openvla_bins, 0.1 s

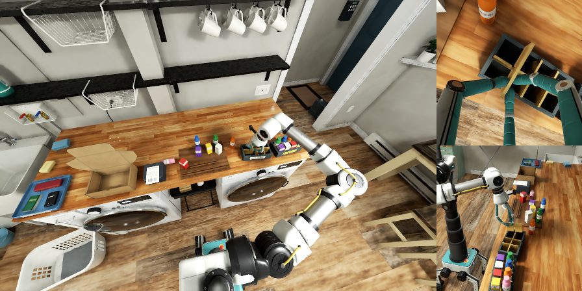R 224 13 951, -4 30 95, 99 -12 8, 7, tips 0 -6 200, 10 6 199, -10 6 199. Camera 1935, -1 -59 -80

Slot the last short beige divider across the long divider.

128 128 128 128 128 128 0 128 128 128 128 128 128 128 128 128
